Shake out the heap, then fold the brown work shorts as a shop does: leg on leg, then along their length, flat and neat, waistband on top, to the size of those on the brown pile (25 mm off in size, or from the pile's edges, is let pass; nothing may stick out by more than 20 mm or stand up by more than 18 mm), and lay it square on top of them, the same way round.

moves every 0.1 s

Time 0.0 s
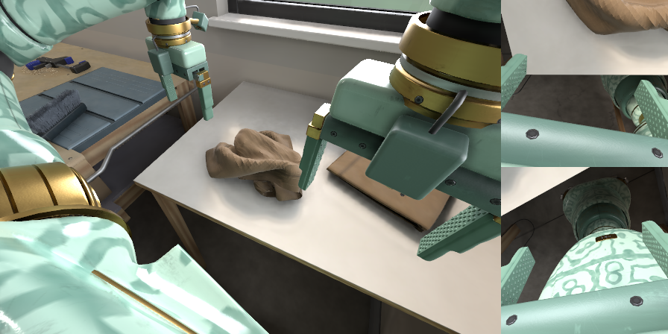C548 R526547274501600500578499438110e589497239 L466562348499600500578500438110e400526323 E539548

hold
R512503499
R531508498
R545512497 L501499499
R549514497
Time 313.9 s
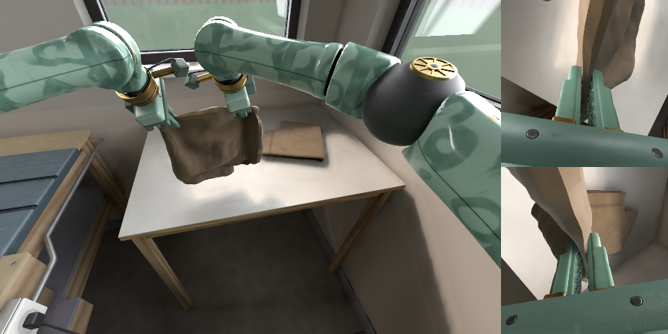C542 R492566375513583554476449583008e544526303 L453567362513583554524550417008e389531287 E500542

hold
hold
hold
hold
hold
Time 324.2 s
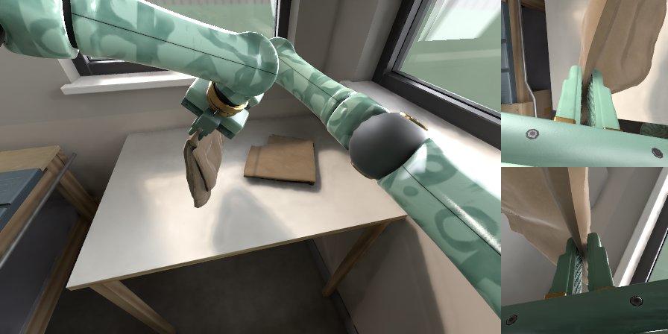C542 R473564389429559538439421508008e545542304 L470566345445576534578562490008e437502295 E500542

B526487499
B526487500
B526487500
B526487500
B526488499
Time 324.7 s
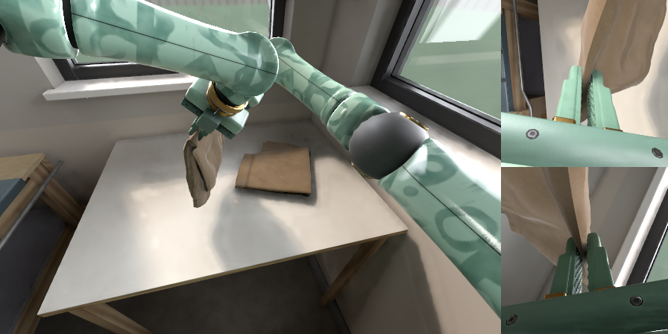C542 R473564389429559538439421508008e545542305 L470566345445576534578562490008e437502295 E500542

B526488499
B525488499
B525488500
B524488500
B523489500
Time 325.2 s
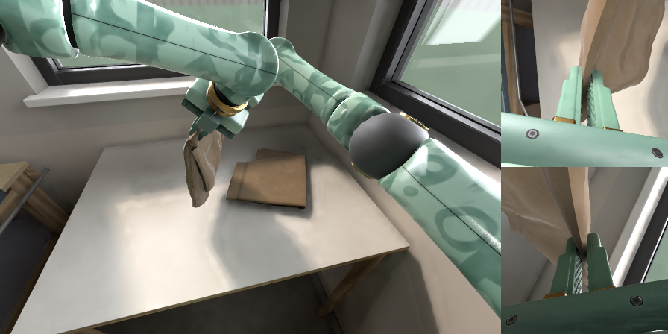C542 R473564389429559538439421508008e545542304 L470566345445576534578562490008e437502295 E500542

B522489499
B521490499
B519490500
B518491500
B518491500
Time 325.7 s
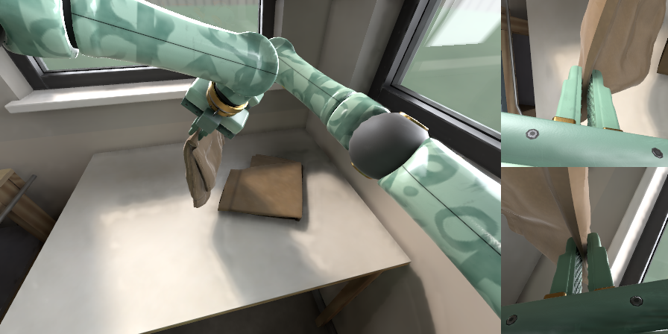C542 R473564389429559538439421508008e545542304 L470566345445576534578562490008e437502295 E500542

B517492499
B515493499
B513494500
B511494500
B510495500
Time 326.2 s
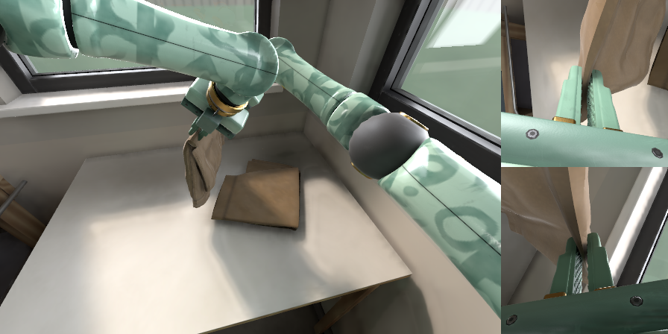C542 R473564389429559538439421508008e545542304 L470566345445576534578562490008e437502295 E500542

B509496500
B507497500
B505497500
hold
B502499500
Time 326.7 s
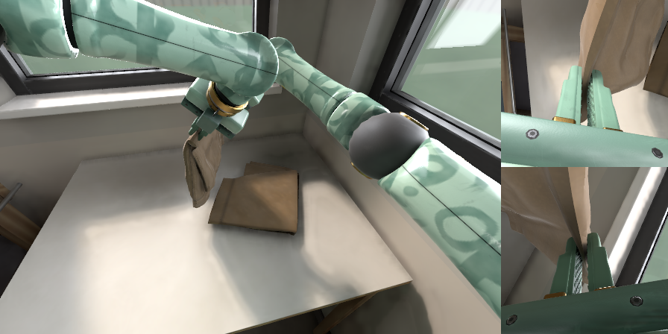C542 R473564389429559538439421508008e545542304 L470566345445576534578562490008e437502295 E500542

hold
hold
hold
hold
R500499499500500500500 L500499499500500500500
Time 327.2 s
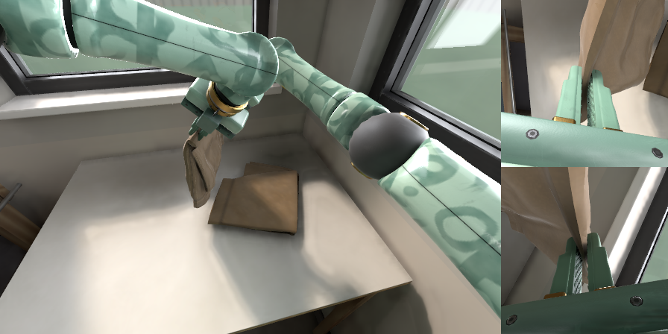C542 R473564389429559538439421508008e545542304 L470566345445576534578562490008e437502295 E500542

R500499499 L500499499
hold
hold
hold
hold
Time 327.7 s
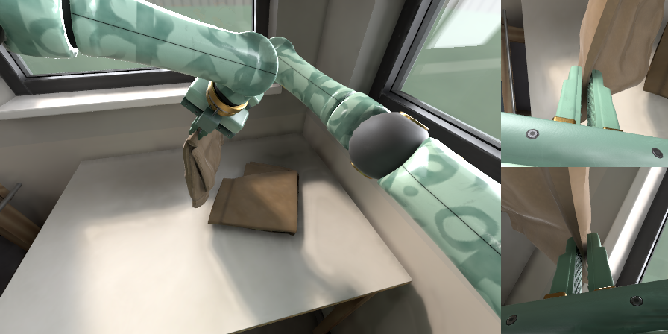C542 R473564389429559538439421509008e545542305 L470565345445576534578562490008e437502295 E500542

hold
hold
hold
hold
hold
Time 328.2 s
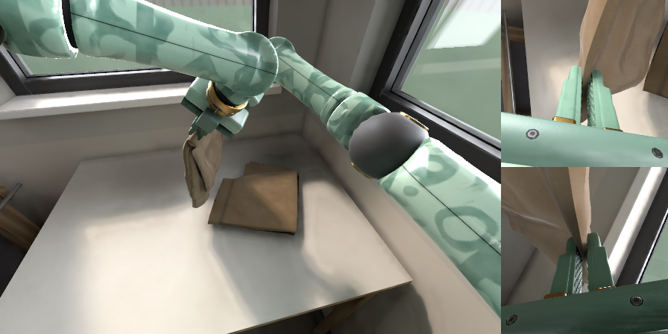C542 R473564389429559538439421509008e545542304 L470565345445576534578562490008e437502295 E500542

hold
hold
hold
hold
hold
hold
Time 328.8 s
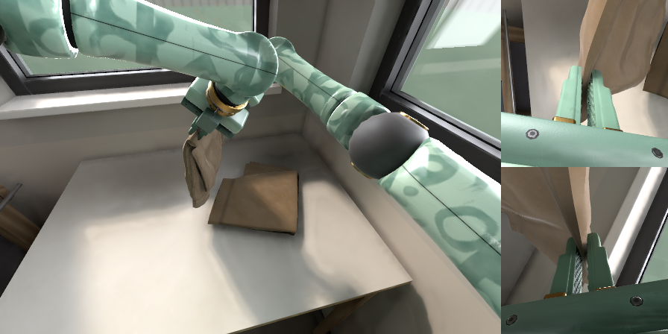C542 R473564389429559538439421509008e545542304 L470565345445576534578562490008e437502295 E500542

R499506499 L500507497
R498513498 L499513496
R498516498 L499517496
R498515498 L499516496
R499516497 L499516495
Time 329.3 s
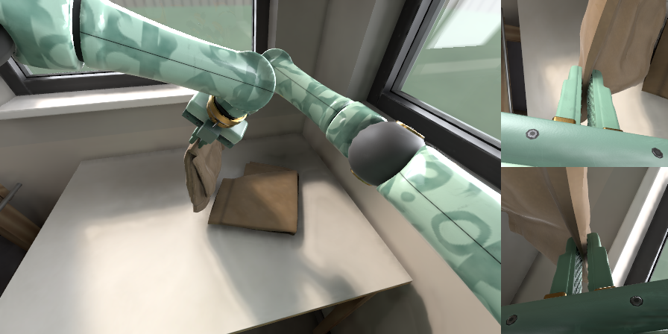C542 R472570388429559538439421509008e546546304 L469572344444576534578562490008e436504296 E500542

R500516497 L499516495
R503513498 L503514496
R507511499 L508512496
R510510499 L511511497
R511511498500500499500 L511510497
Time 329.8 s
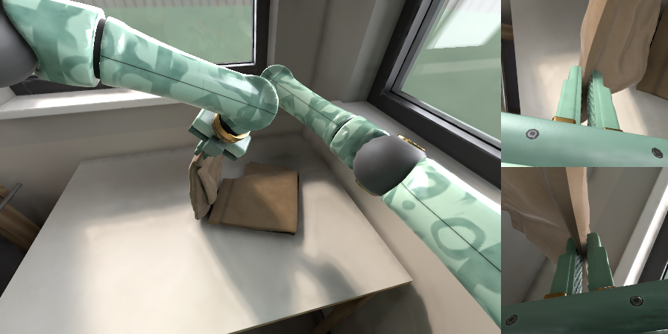C542 R474577387429559538439421509008e551552305 L471579343445576534578562490008e439508298 E500542

R510510498 L510510497
R510510498 L510510497
R510510498 L510511497
R511510498 L511511497
R513510498500500498500 L514510497500501499500
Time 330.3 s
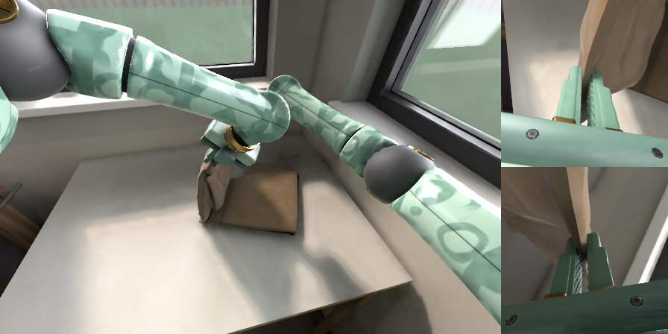C542 R479583387430560538438422509008e556556304 L476584343444576534578562490008e444511299 E500542

R517509497500500497500 L518510496
R519508497500500497500 L519509496499500498500
R520509497500500497500 L520509496
R519509497500500497500e517502499 L520509497500500498500
R518509496500500497500 L520510497500500498500
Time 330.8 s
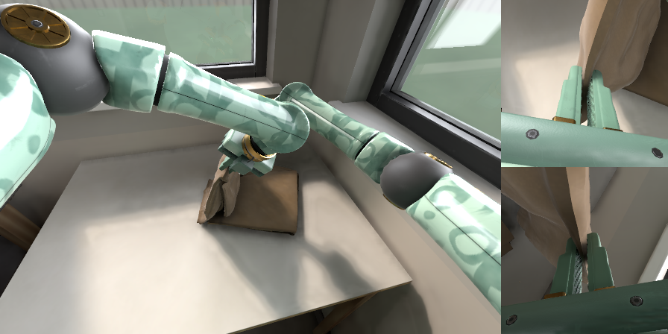C542 R489588386433564538434426509008e564559304 L486589341446577534579560489008e452515300 E500542

R518509496499500496500 L519510497500500498500
R518511496499500496500 L518511496499500497500e511513502
R517511497499500495500 L517511497
R517511497500500495500 L517511497500500497500
R517510497500499495500 L518511497
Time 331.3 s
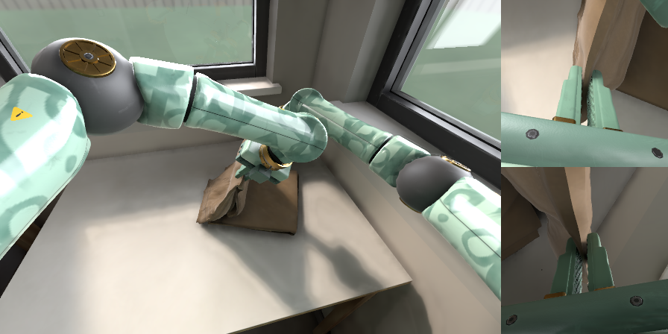C542 R498594384439570537428431510008e571560302 L495595340450580533582556489008e459522300 E500542

R517510497499500496500 L517510497500500498500
R510506497499500497500 L510506498500500498500
L503502499
hold
hold
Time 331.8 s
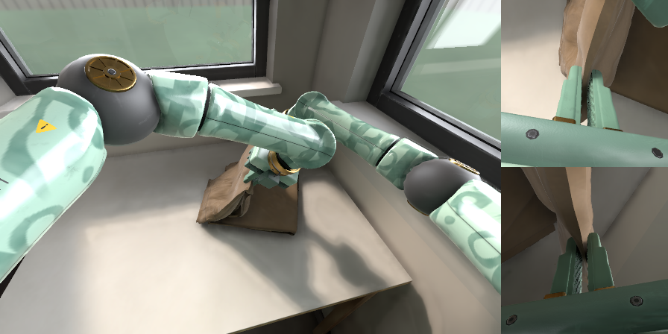C542 R502597384442573536425435510008e573560302 L500598339452581533583554489008e462524300 E500542

R501499500
hold
L500499499
L500498499
hold
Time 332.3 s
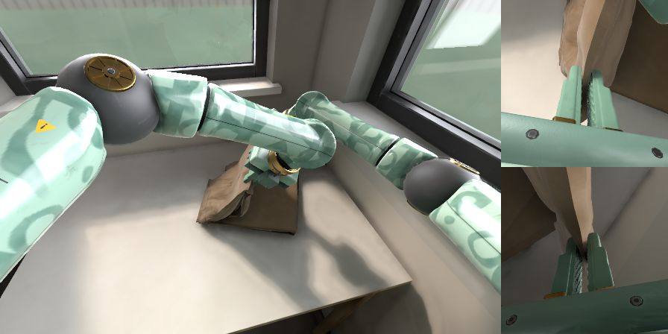C542 R502597384442573536425435511008e573560302 L500598339452581533583554489008e462524300 E500542

hold
hold
Re503495501
R499499499e505487502
Re505481503
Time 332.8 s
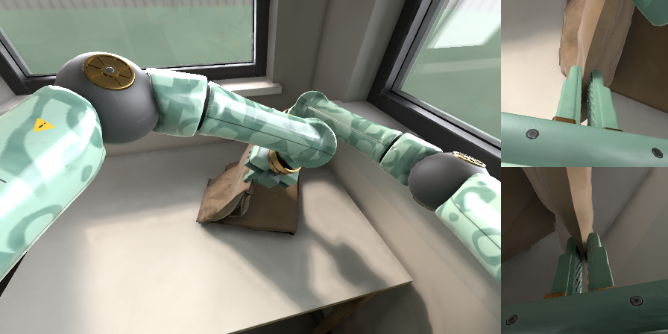C542 R502596384442573536425435510008e574558302 L500598339452581533583554489008e462524300 E500542

Re504479502 L500499499
Re503479502
Re501479502
Re500480501
R500498500e498481501
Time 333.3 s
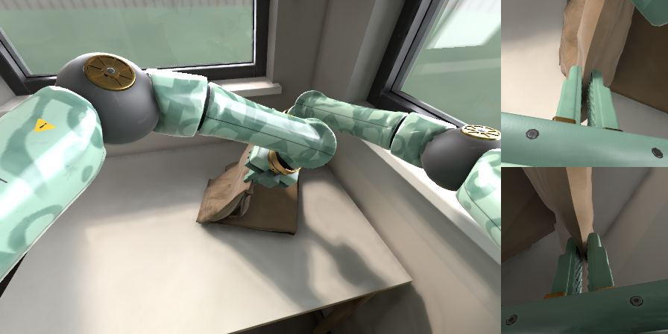C542 R502597384442573536425435511008e575547304 L500598339452581533583554489008e462524300 E500542

Re498485500
hold
hold
R500499499
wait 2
R500499499501500500500
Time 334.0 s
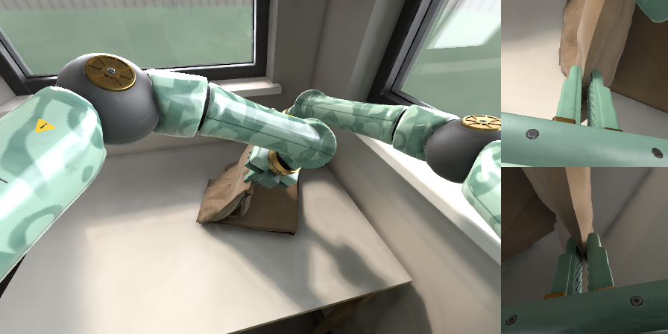C542 R502597384442573536425435511008e574544304 L500598339452581533583554489008e462524300 E500542

hold
hold
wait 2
R506503499500500499500 L505504499500500499500
R511507498500500497500 L511508498500500498500
R514510498499499496500 L514509498500500497500
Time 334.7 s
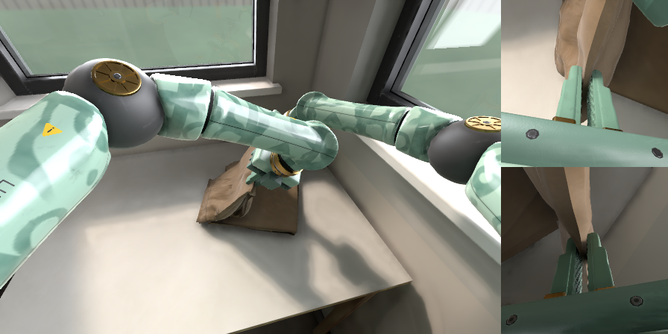C542 R505598383443574537424436510008e576544304 L502600339453582533584553489008e463526300 E500542

R514509498499499496500 L514509498500501497500
R513508498500500496500 L514510498500501497500e504516501
R513508498500500496500 L514510498500500497500e503518501
R514509498500500496500 L514509498500500497500e505516500
R514510497499500495500 L514509498500500497500
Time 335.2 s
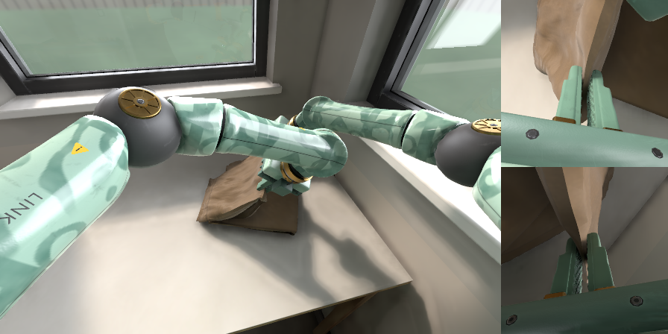C542 R512603383448578536419442510008e579545303 L509605338457584533586549488008e466533300 E500542

R513509497499500495500 L513510498500500496500
R513510497499500495500 L512511498499500495500
R513511498500500495500 L513512498499501495500
R513511498500500495500e502498500 L514511498500500495500
R513511497499500495500e501498500 L514512497500500495500
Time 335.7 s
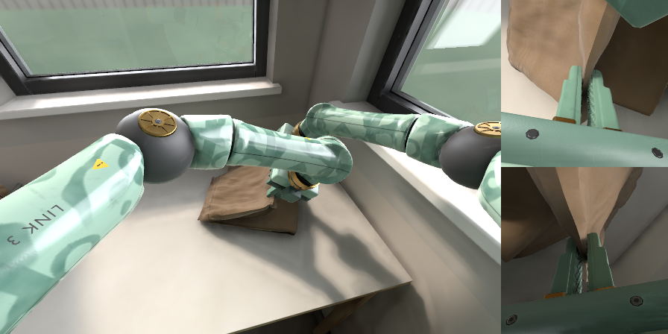C542 R518609382455582535415449511008e580545303 L516611337464588532590542487008e469539299 E500542

R513510497499500495500e502500499 L513511498500500495500
R514511498499500495500e502501499 L512511498500501495500
R513512498499500495500 L513511498499500495500
R511512498500500495500 L512512498499500494500
R510512497500500495500 L510513498500500494500
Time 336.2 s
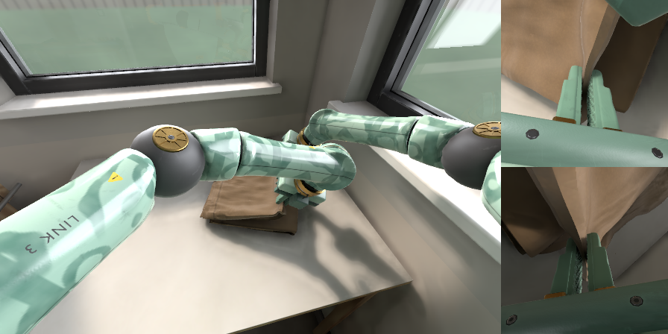C542 R525615381462586534411456512008e581545302 L523617336471591530593534487008e472544298 E500542

R509513497499500495500 L508513498500501495500
R509513498499500495500 L508514498500500495500
R509514498499500495500 L509514498499500495500
R509512498499500495500 L509513498499500495500
R505507499 L506507499
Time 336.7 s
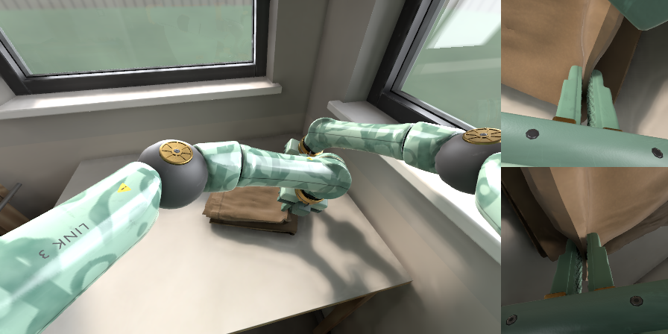C542 R530623380470590532407464512008e580548303 L527624335479593529596525487008e472549297 E500542

hold
R500500499
hold
R501499499500500499500
R500499500
hold
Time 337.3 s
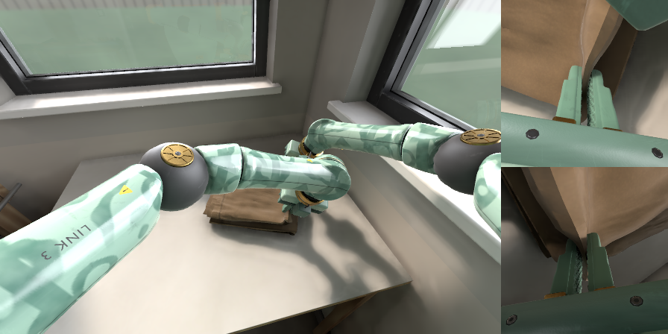C542 R530623380471590532407466512008e579548303 L528625335480594529596525487008e472549297 E500542

hold
hold
hold
R504501498500501498500 L503501498500501497500
R508502497500501496500 L507503497500501494500
R510503496500501496500 L508504497499500493500
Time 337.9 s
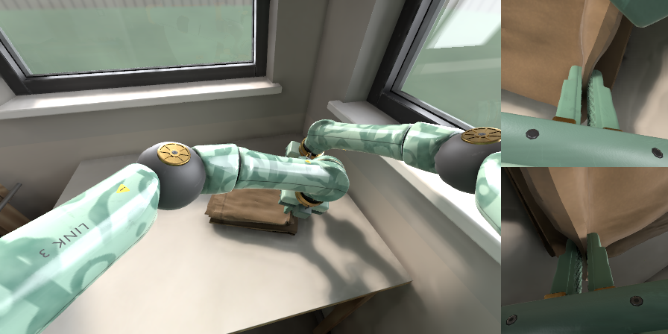C542 R532624380474591532406468513008e580548303 L529626335485594529597520486008e471550298 E500542

R509504496499501496500 L508504497499500493500
R507505497499500495500 L506505498499501493500
R505506499499500493500 L504506498499501494500
R504507499499500493500e489497502 L503507499499500494500
R503506499499501494500 L503507499499500494500
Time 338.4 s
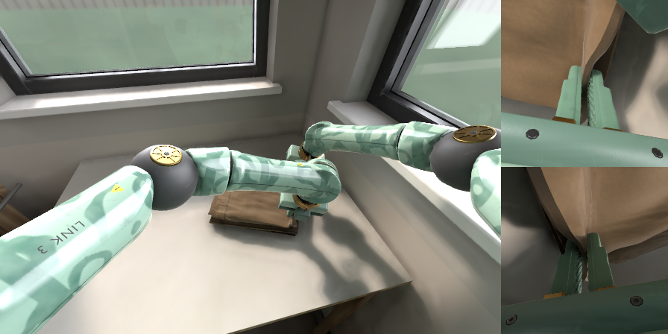C542 R535627379483593531404477514008e578547303 L532629334495596528599509486008e468552299 E500542

R503504499500501496500
R501502499500500498500 L501503499500501498500
hold
hold
hold
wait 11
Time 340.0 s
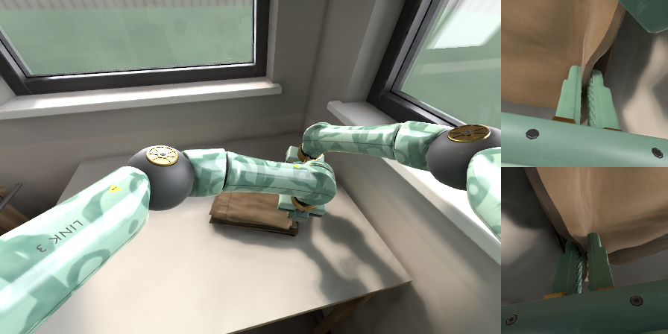C542 R535628379485594531403479515008e576547304 L532630334498596528599507485008e466553300 E500542

L501500500
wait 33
R503501500499500498500 L502500499499500499505
R504501499499500498513 L504500499499500498513
R505500499499500498500 L505500499499500497500
R505499499499500498511 L504500500500499498511
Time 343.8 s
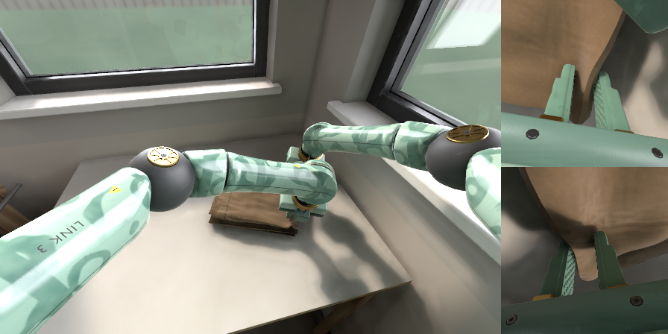C542 R536628378487594530403481515021e576547304 L533630334500596527599505485021e466553299 E500542

R504499500500500497500 L504499500500499498500
R504499499500500497500 L505499499499500497500
R507497499499500496500 L507497499499500495500
R510495498499500495500 L509495499499500494500
R511494498499500494500 L511494498499500493500
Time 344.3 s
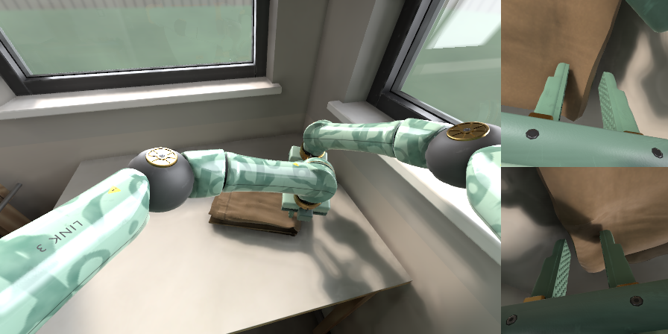C542 R540627378493595529402488515032e576545304 L536629334506597525599498486032e466553300 E500542

R511494498499500494500 L511494497499500493500
R508491498499500496500 L509492498500500495500
R506489498499500497500e506496499 L507490499500501497500e499492501
R506488498500500497500 L506488499500500497500
R506488499500500498500 L506487498499500498500
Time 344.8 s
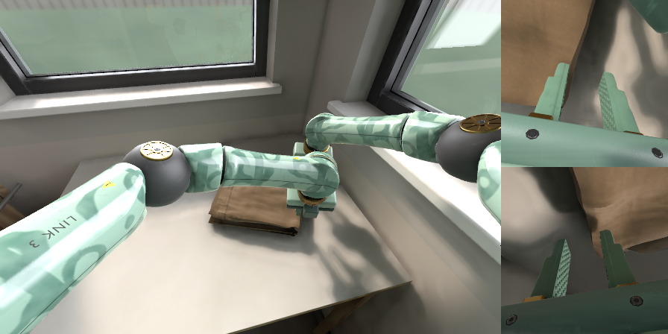C542 R544623377500596528401496515032e578542303 L541624333514596524598489485032e465551300 E500542

R502482500 L502482499500500500500
R499477500500500501500 L499478499500500502500
R497475500500500502500 L497475500501500504500
R497475500500500503500 L497475500501500504500
R497475500500500503500 L497474500501500504500
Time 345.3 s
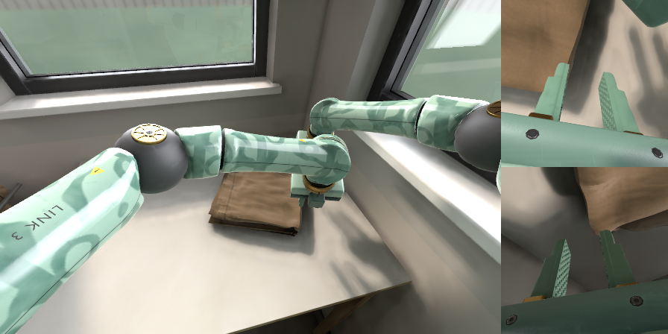C542 R544612378498596528401494515032e580536303 L541613333511596525599493485032e465544301 E500542

R497476500 L497476500500500504500
R497485499500500501500 L499484499
hold
hold
R500500500
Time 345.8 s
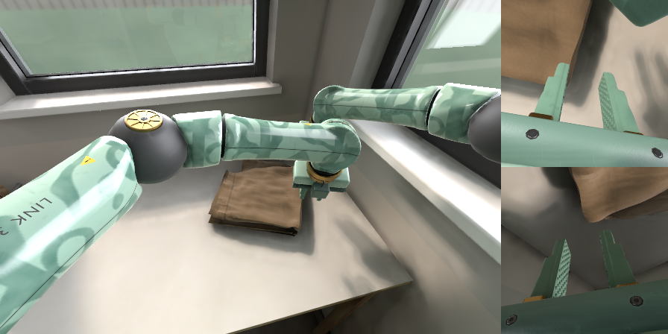C542 R543605378496596528401492515032e582533302 L540606333508597525599496485032e466540300 E500542

hold
hold
R498507503501500500493 L496508498500500501493
R496514507501500500485e489509504 L493516496499500501485
R495518508e486513505 L491520495499500502500
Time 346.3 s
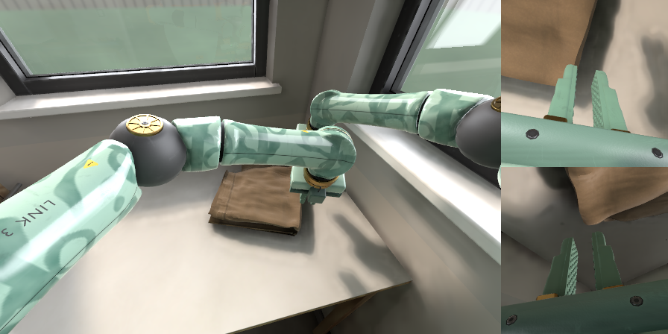C542 R542609380496596529401492515017e579536303 L538611332506597524599497485017e465541301 E500542

R495517508501500499493e486512504 L491519495499500502493
R495517508 L491519495498500502500
R495517508501500499490 L492519495498500501490
R495517509 L492519495499500501500
R495517508 L492519495499500501500
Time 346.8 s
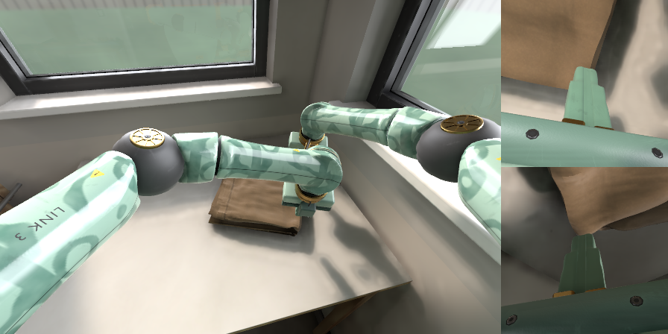C542 R540619384497596530401493515000e571544305 L534621330504598522599500485000e463547301 E500542

R497516505 L494517497499500501500
R499516501 L497514498
R500515500 L499513499
R500514500 L500513499
R500512500 L500512499
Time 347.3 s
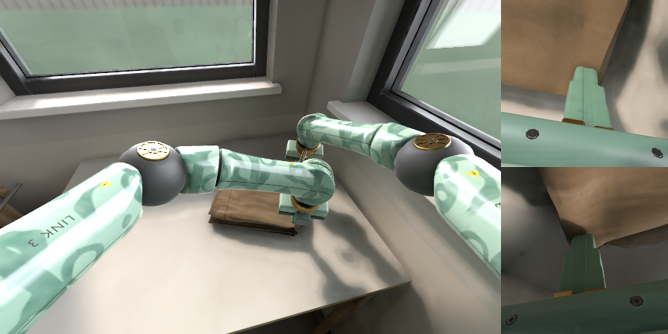C542 R539627385497595530401493515000e566551305 L533629329503598521599500485000e463552301 E500542

R500510500 L500509499
R500509499 L500508500
R500509499 L500508500
hold
L499502500
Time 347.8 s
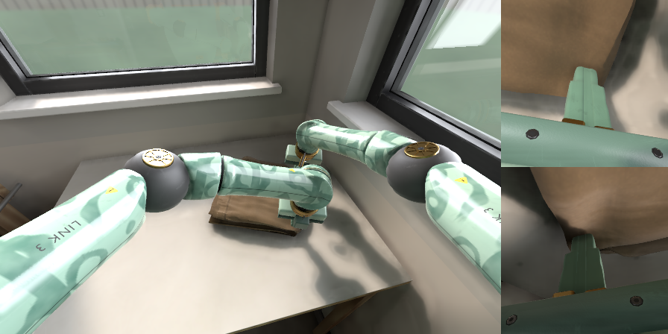C542 R539631385497595530401493515000e565555305 L533632329503598521599500485000e464554300 E500542

hold
R500499500 L500500499
R500491499 L499491498
R499482498499500500500 L499482497
R499476497 L498476497
R499476496499500500500e508480501 L497476495
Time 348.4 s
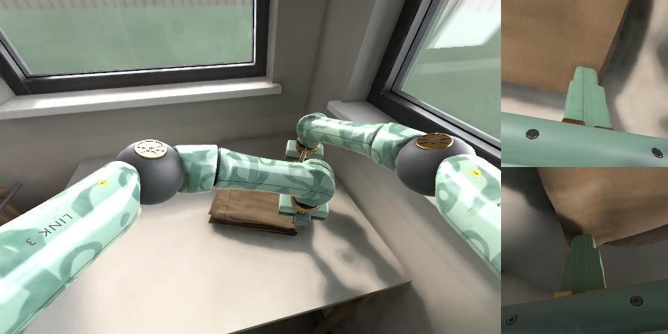C542 R539625385497596529401493515000e567550305 L533626328503598521599500485000e462550301 E500542

R499484488496500501500e510482500 L492483489
R497495479494500501500 L486490481e485484506
R496501475493500501500 L482494477e482485506
R496500475493499501500 L481494476e482485505
R496499475492499502500 L482494476
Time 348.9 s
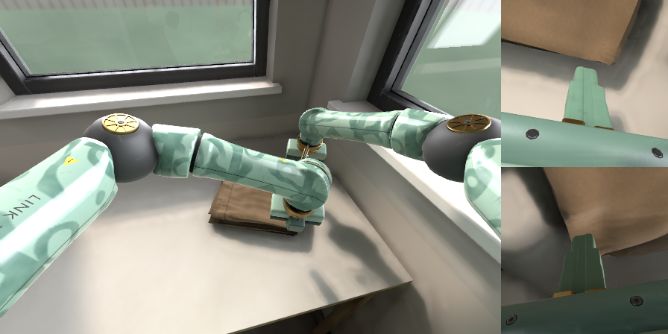C542 R538621375496598520401493515000e574543304 L526620319503598522599500485000e454542304 E500542

R496501475492500501500 L482494477
R497506483494500501500 L481495478
R499511491 L480496480
R499514496498500501500 L479497481
R500513497498500500500 L480497482
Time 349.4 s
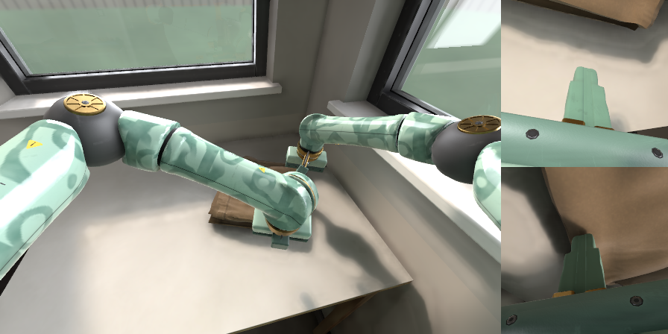C542 R537625367494599512401493515000e576544304 L516618309503598522599500485000e446536305 E500542

R500510498498500500500 L483498484
R500507499 L487499488
R500506500 L489500491
R500506500 L490500491
R500506499 L489500491
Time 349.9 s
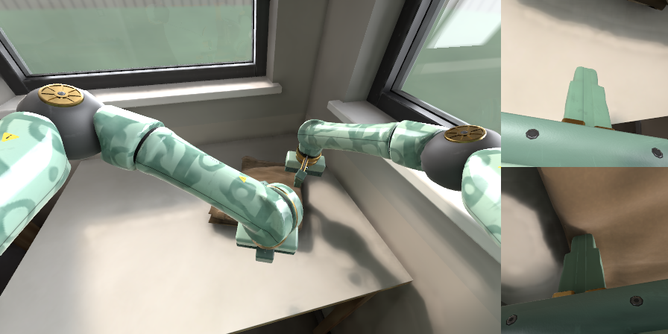C542 R537629367494599510401493515000e575547304 L509617303503598521599500485000e441534305 E500542

R500505499 L489500491
R500504500 L491500492
R500502500 L493500494
L493500495
R500499500 L493499495
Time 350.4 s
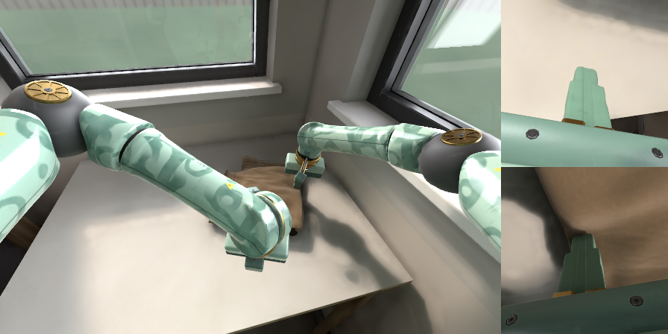C542 R536630367494599510401493515000e574548304 L504617299503598521599500485000e437533305 E500542

R500491499
R500483498499499500500e502486500
R500478498 L500500499
R499479496498500500500
R497486485495500501500
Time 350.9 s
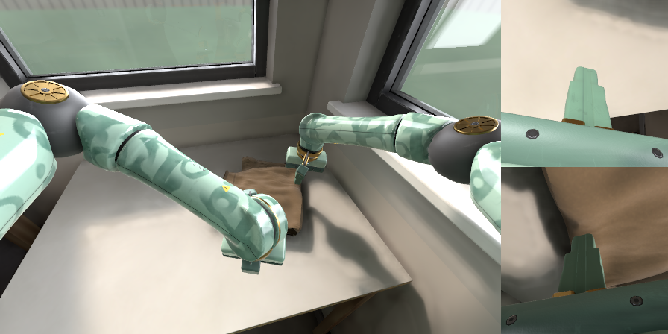C542 R536623366494599508401493515000e576543304 L503618299503598521599501485000e437533305 E500542

R495494474492500502500
R494499468491499502500
R495500468491499501500 L501499500500499500500
R496504478493500501500
R498510489e500504500 L500500499
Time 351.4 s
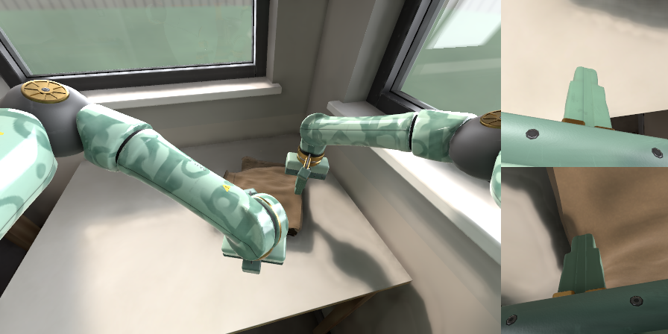C542 R534623353492600495401493515000e581541303 L503618299503598521599501486000e437533305 E500542

R499513495498500500500e496505501
R500513496
R500511498
R500510498
R500508499
